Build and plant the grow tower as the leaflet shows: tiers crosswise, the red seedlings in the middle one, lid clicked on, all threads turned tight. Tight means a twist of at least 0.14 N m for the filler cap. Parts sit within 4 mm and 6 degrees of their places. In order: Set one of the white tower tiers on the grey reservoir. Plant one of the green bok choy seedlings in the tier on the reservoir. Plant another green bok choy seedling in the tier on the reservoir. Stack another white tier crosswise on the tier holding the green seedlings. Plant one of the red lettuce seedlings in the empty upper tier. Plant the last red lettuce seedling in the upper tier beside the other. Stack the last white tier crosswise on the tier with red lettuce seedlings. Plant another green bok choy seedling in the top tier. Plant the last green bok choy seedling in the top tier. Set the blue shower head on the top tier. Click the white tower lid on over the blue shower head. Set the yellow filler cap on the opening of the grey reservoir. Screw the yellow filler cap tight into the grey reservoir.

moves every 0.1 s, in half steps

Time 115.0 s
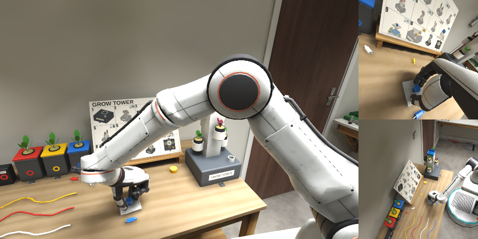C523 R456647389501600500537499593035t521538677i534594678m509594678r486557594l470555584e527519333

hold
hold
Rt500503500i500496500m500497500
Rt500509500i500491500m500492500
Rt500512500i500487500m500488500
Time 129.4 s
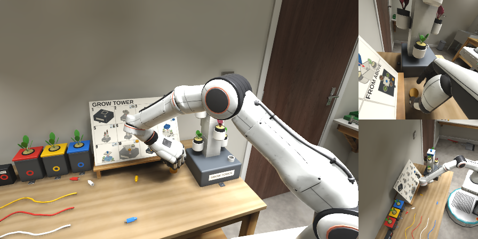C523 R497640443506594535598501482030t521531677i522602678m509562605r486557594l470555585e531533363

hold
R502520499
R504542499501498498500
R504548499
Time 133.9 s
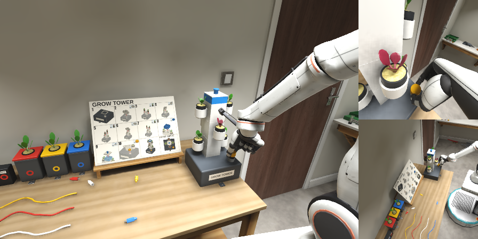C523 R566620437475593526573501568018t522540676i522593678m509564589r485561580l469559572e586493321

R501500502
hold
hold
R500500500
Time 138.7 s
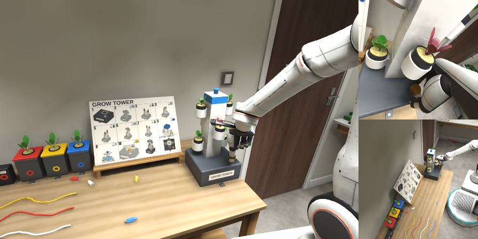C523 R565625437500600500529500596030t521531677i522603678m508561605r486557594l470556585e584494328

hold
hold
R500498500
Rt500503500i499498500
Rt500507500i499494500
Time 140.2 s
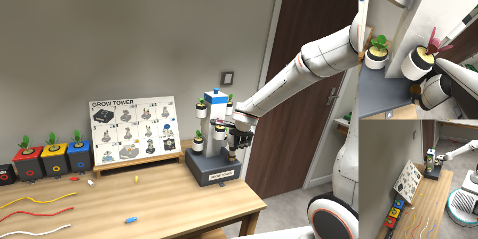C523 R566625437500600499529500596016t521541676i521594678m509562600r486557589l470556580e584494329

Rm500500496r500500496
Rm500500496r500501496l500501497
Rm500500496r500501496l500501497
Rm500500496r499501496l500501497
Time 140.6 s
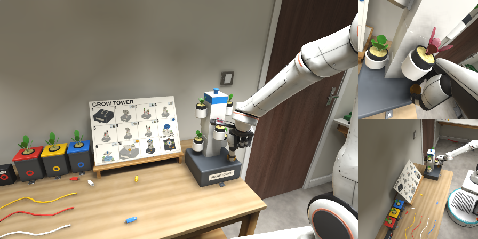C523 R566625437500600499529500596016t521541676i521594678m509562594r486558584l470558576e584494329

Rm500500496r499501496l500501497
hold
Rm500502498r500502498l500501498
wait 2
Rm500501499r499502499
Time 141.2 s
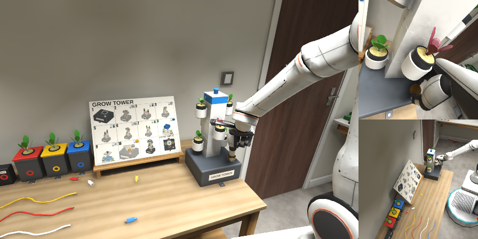C523 R566625437500600499529500596017t521541676i521594678m509564589r486561579l469559572e584494329

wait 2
Rt501511497i502489497m500500502r500499501l500500501
Rt500497500i500503500m500499503r500499503l500499502
Rt498495500i501505500m500499504r500499503l501499503
Rt492497500i508503500m500500504r500499503l501499503
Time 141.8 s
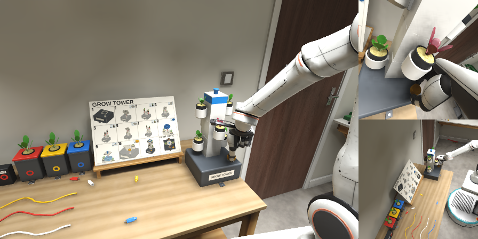C523 R565625437500600499529500596022t520538676i522598678m509563593r486560582l469558575e584494329

Rt484502500i515497500m500500503r500499503
Rt480508500i518492500m500500503l501500502
Rt485511500i513490500r500500502
Rt496511500i505490499m500500502l501500502
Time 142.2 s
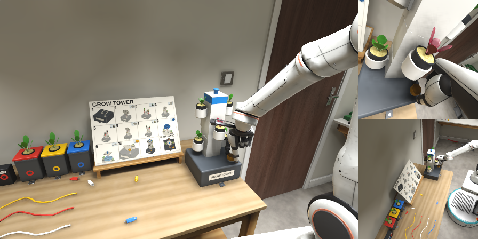C523 R565625437500600499529500596009t498546677i543589678m509564596r486559585l469558577e584494329

Rt507514499i496487497r500500502
Rt512515498i492485496m500500501
Rt514509500i493489497m500500501
Rt514508500
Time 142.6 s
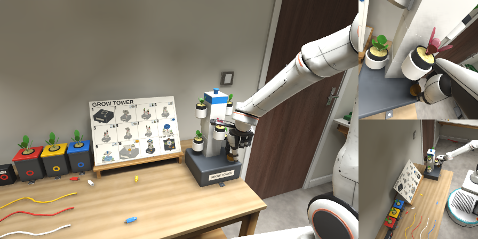C523 R566625437500600500529500596004t502549677i540586678m509564598r486559587l469558578e584494329

Rt514509499i493489496l500500501
Rt515510497i492489495m500500501
Rt516510496i491489495r500500501
Rt516512496i491488495
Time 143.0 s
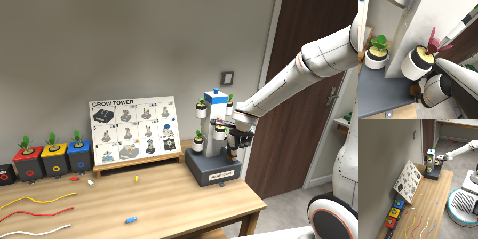C523 R566625437500600500529500596012t510544677i533591678m509564599r486559588l469558579e584494329

Rt515513496i491487496
Rt514515495i492485495
Rt512517495i495484496
Rt504500500i497500500
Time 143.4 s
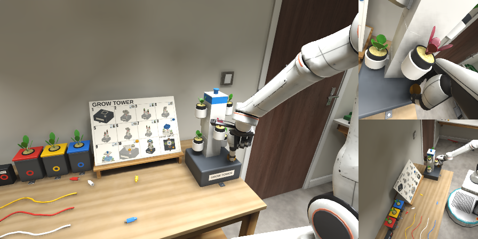C523 R566625437501600500529500596017t521541677i521594678m509563599r486559588l469558579e584494329

Rt501497500i499503500
Rt500496499i500504499
Rt496497499i505502499
Rt487501500i513499500
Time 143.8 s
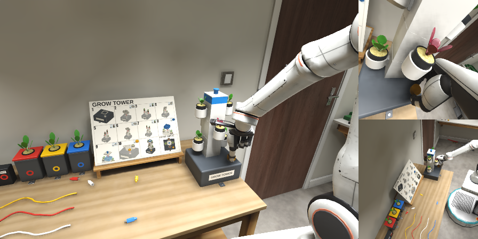C523 R565625437500600500529500596023t518537676i525598678m509564599r486559588l469558579e584494329

Rt480507500i518494500
Rt482510500i517490500
Rt491511500i508490500
Rt503512500i499488499
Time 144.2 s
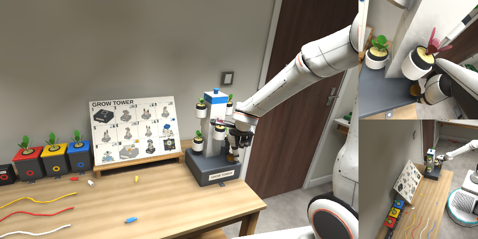C523 R565625437500600499529500596006t498548677i543587678m509564599r486559588l469558579e584494329

Rt511515499i493485497
Rt512514498i492485496
Rt514509499i493489496
Rt514508499i492490496
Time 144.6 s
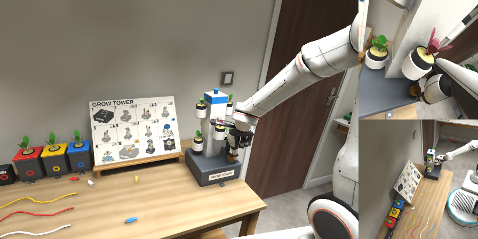C523 R565625437500600500529500596004t502549677i540586679m509564599r486559588l469558579e584494329

Rt515509498i491490495
R501500498t515510497i491489495
Rt516512496i491488495
Rt515513495i491487495
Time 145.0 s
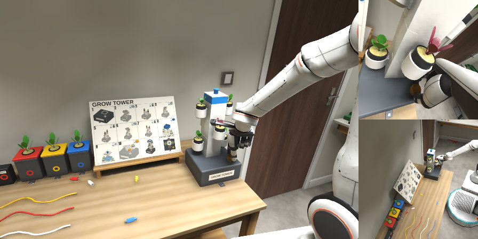C523 R566625437500600499529500596013t512543677i531592679m509564599r486559588l469558579e584494329

Rt514515495i492486495
Rt512516495i495484495
Rt509517495i498484496
Rt502497500i498502500
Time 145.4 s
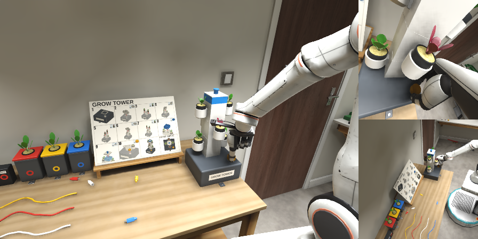C523 R566625437500600500529500596016t522542677i521595678m509564599r486559588l469558579e584494329

Rt500495500i499504500
Rt497495500i502504500
Rt490499500i509501500
Rt483504500i517496500
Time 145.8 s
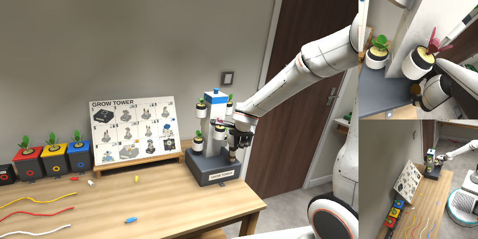C523 R565625437500600500529500596022t514537677i528598678m509564599r486559588l469558579e584494329

Rt481510500i519491500
Rt487511500i512490500
Rt498512499i502489498
Rt508514499i494486497
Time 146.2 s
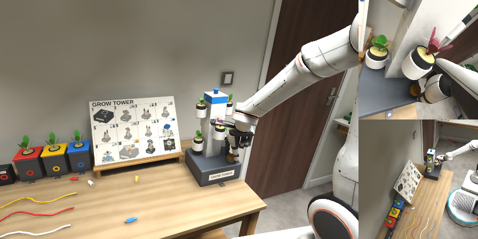C523 R565625437500600499529500596003t500550677i543586678m509564599r486559588l469558579e584494329

Rt512514498i492485496
Rt513509500i493489497
Rt514508499i493489496
Rt515509499i493489496
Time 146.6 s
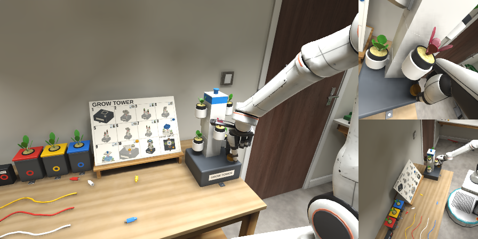C523 R565625437500600500529500596006t503548677i539587679m509564599r486559588l469558579e584494329

Rt515510497i492489495
Rt516511496i491489495
Rt516512496i490488495
Rt515514495i491486495
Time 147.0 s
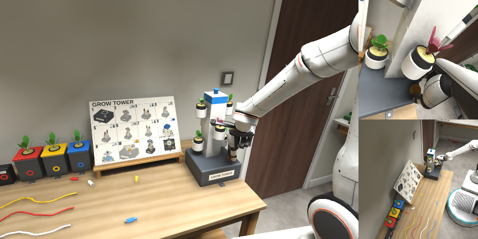C523 R566625437500600500529500596015t513543677i529593679m509564599r486559588l469558579e584494329

Rt513515495i493485495
Rt511517495
Rt503499500i497501500
Rt501496500i499503500
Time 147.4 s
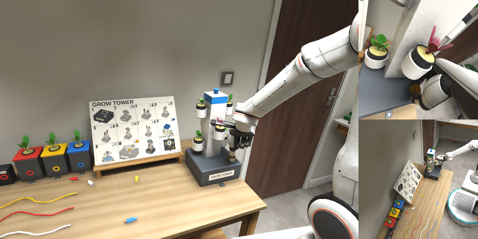C523 R566625437500600500529500596018t521540677i521596678m509564599r486559588l469558579e584494329

Rt499495500i500504500
Rt494498500i506502500
R502500499t485502500i514498500
Rt481508500i519492500
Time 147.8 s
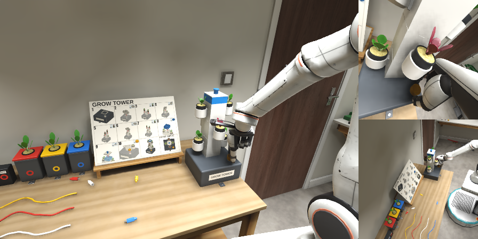C523 R566625437500600500529500596021t509538677i532597678m509564599r486559588l469558579e584494329

Rt483510500i516490500
Rt494511499i507490499
Rt505513499i497488498
Rt512515498i492485496
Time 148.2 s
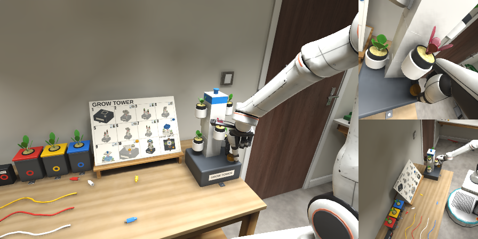C523 R566625437500600499529500596003t500551677i542586678m509564599r486559588l469558579e584494329

Rt513509500i492488497
Rt513509499
Rt514509499i493489496
Rt515509497i492489495
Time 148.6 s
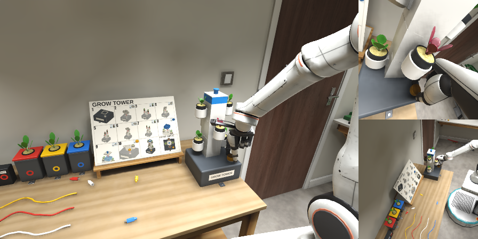C523 R566625437500600500529500596007t505548677i539588679m509564599r486559588l469558579e584494329

Rt515510497i490488495
Rt515512496i490488495
Rt515513496i492486495
Rt513515495i493485495
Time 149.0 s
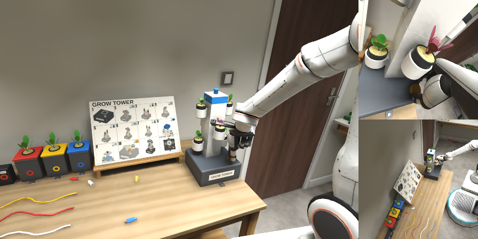C523 R566625437500600499529500596015t516542677i527594679m509564599r486559588l469558579e584494329

Rt511516495i495484495
Rt504499500i496500500
Rt501497500i498503500
Rt500495500i500504500
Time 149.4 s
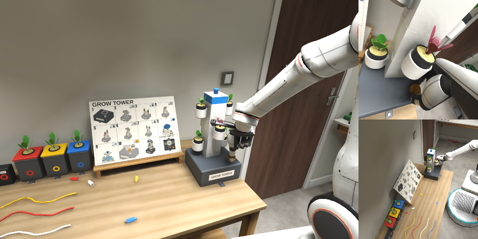C523 R566625437500600500529500596020t521539677i521597678m509564599r486559588l469558579e584494329

Rt497497499i503502499
R501500498t489500500i511499500
Rt481506500i517495500
Rt481510500i518491500
